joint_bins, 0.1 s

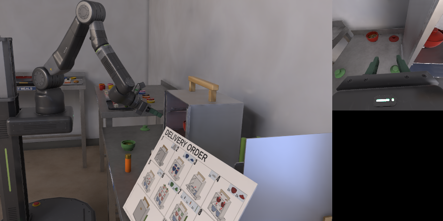R joints 43 50 91 100 43 46, 578 -263 940, 86 11 -50, 12 -99 -1, 50. Torso joints 508. Base. Camera 226 -1624 1306, 27 93 -24, 96 -27 3

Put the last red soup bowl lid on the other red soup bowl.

118 131 119 124 115 142 117 128 128 128 128
